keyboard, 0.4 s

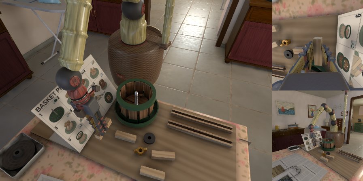R -160 627 382, 22 97 -9, -89 24 38, 27. Base. Camera 1519, 0 71 70, 100 0 0

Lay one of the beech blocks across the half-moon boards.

> d37 r79 w30 e2 x10
